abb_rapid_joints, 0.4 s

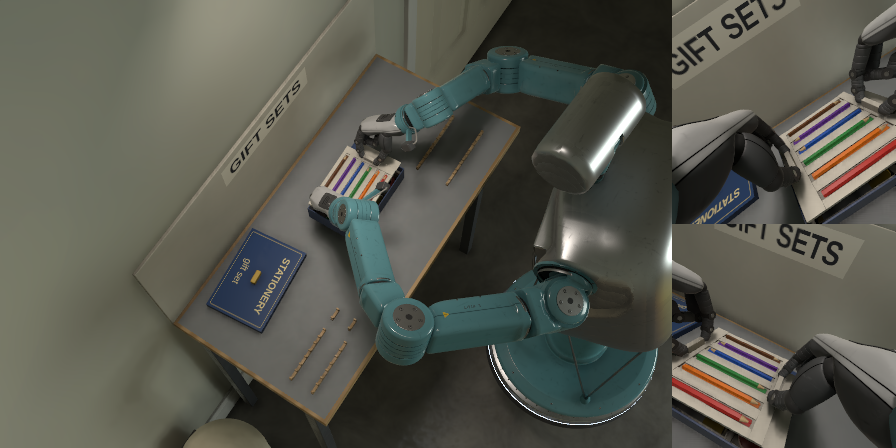R joints 77 17 -55 105 33 -91 81, 600 -8 82, 6 37 -93, 99 -17 0, 11, tips 15 29 124, 16 66 125, 7 44 63. L joints 128 41 -118 101 77 -43 64, 622 142 81, -3 -21 -98, -99 16 0, 12, tips 15 -29 124, 16 -66 125, 6 -45 63. Torso joints 161. Base. Camera 194 831 1799, 22 -35 -91, -91 -40 -7
T_ROB_R: MoveAbsJ [77.3,17.2,-55.4,104.5,33.0,-91.5,80.5], vmax, fine, tool0;
T_ROB_R: g_MoveTo 11.3;
T_ROB_R: Set_thumb [15.2,29.1,124.3];
T_ROB_R: Set_index [15.7,66.4,125.4];
T_ROB_R: Set_middle [6.8,44.5,63.3];
T_ROB_L: MoveAbsJ [127.8,40.6,-118.1,101.3,77.0,-42.8,64.4], vmax, fine, tool0;
T_ROB_L: g_MoveTo 11.7;
T_ROB_L: Set_thumb [15.5,-28.7,123.9];
T_ROB_L: Set_index [15.6,-66.2,125.1];
T_ROB_L: Set_middle [6.4,-44.6,62.8];
Set_torso [161.3];
Set_base [0.0,0.0,0.0];

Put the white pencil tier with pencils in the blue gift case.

T_ROB_R: MoveAbsJ [76.7,17.3,-57.2,106.6,29.1,-91.9,82.1], vmax, fine, tool0;
T_ROB_R: g_MoveTo 0.0;
T_ROB_R: Set_thumb [16.0,45.7,119.6];
T_ROB_R: Set_index [17.2,50.6,121.2];
T_ROB_R: Set_middle [6.8,44.5,63.2];
T_ROB_L: MoveAbsJ [126.6,42.2,-118.2,103.3,71.4,-40.2,67.6], vmax, fine, tool0;
T_ROB_L: g_MoveTo 0.0;
T_ROB_L: Set_thumb [16.4,-42.1,120.5];
T_ROB_L: Set_index [17.6,-51.5,121.0];
T_ROB_L: Set_middle [6.4,-44.7,62.8];
Set_base [0.1,-0.1,0.0];
